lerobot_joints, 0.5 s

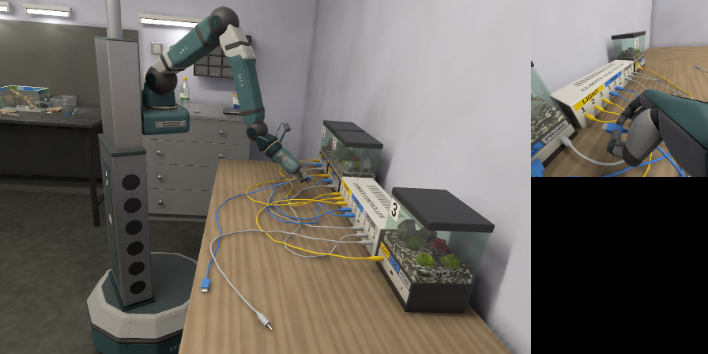R joints 61 47 115 -34 64, 388 -508 77, 70 -15 -70, -28 -96 -8, 5, tips 17 32 108, 18 57 110, 6 45 62. Torso joints 658. Base. Camera -349 -1340 491, 53 77 -35, 84 -54 8
{"j1.pos": 60.7, "j2.pos": 46.8, "j3.pos": 115.0, "j4.pos": -34.3, "j5.pos": 63.6, "grip.pos": 5, "thumb_x.pos": 17.4, "thumb_y.pos": 31.8, "thumb_z.pos": 108.0, "index_x.pos": 18.2, "index_y.pos": 57.5, "index_z.pos": 110.0, "middle_x.pos": 6.3, "middle_y.pos": 45.4, "middle_z.pos": 62.2, "t1.pos": 658.4, "forward.pos": 0.0, "left.pos": 0.0, "turn_left.pos": 0.0}

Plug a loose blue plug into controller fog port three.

{"j1.pos": 67.9, "j2.pos": 56.0, "j3.pos": 91.6, "j4.pos": -19.0, "j5.pos": 65.5, "grip.pos": 0, "thumb_x.pos": 18.6, "thumb_y.pos": 52.7, "thumb_z.pos": 92.5, "index_x.pos": 24.8, "index_y.pos": 31.5, "index_z.pos": 88.8, "middle_x.pos": 6.3, "middle_y.pos": 45.4, "middle_z.pos": 62.3, "t1.pos": 658.4, "forward.pos": 0.0, "left.pos": 0.0, "turn_left.pos": 0.0}
